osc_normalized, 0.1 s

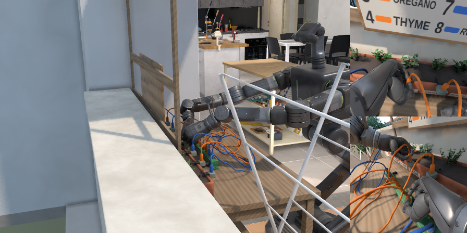R 646 -48 47, -42 55 -72, 79 61 1, 2, tips 19 34 107, 19 57 109, 6 45 63, -10 43 56, -22 41 51. L 748 63 107, 26 -64 -72, -94 -35 -2, 3, tips 18 -34 106, 18 -58 108, 7 -45 62, -10 -44 56, -22 -42 51. Base. Camera 1185 1647 685, -23 -93 -27, -97 25 -4

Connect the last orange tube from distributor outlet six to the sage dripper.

[-0.001, 0.000, -0.018, 0.000, 0.000, 0.000, 1.00, 0.000, 0.000, 0.000, 0.000, 0.000, 0.000, 0.000, 0.000, 0.000, 0.000, 0.000, 0.000, 0.000, 0.000, 0.000, -0.001, 0.006, -0.017, 0.000, 0.000, 0.000, 1.00, 0.000, 0.000, 0.000, 0.000, 0.000, 0.000, 0.000, 0.000, 0.000, 0.000, 0.000, 0.000, 0.000, 0.000, 0.000, 0.000, 0.000, 0.000]
